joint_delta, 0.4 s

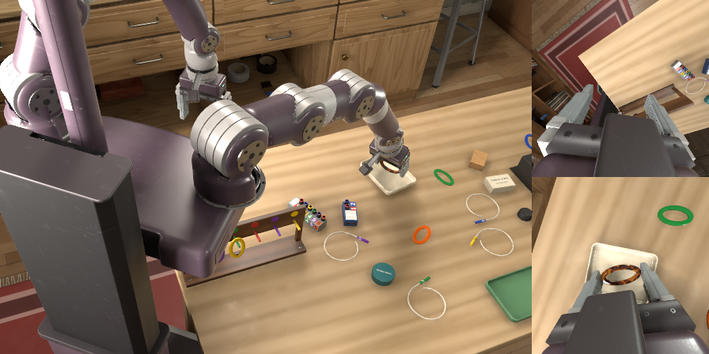R joints 28 101 -11 53 -154 -10 146, 599 -459 46, 43 -14 -89, -32 -95 0, 69. L joints -35 26 23 108 0 23 35, 349 -12 276, 0 0 -100, 0 -100 0, 94. Torso joints 886. Base. Camera -599 -456 1173, 66 20 -72, 33 -94 4

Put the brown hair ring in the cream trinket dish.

R498578488400441473556497 B500500500
